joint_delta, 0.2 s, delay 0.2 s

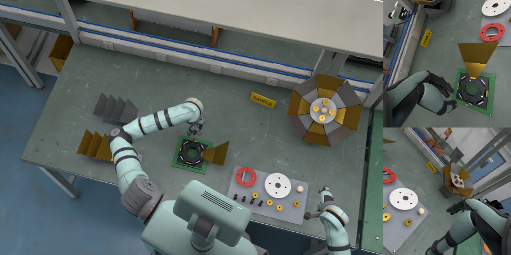R joints 7 54 -4 130 75 -94 52, 393 -294 202, 0 0 -100, 97 25 0, 81, tips 13 -10 103, 17 85 106, 3 88 105. L joints 37 55 -32 108 102 -122 68, 412 275 177, -47 20 -86, -83 24 50, 15, tips 12 -26 104, 20 -53 105, 5 -53 105. Torso joints 335. Base. Camera -157 -80 1718, 35 22 -91, 50 -87 -1

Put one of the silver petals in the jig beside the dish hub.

R501501500500500499501500t500500500i500503499 L376626606491465588683501t500500500i500500500m500500500 B500500500
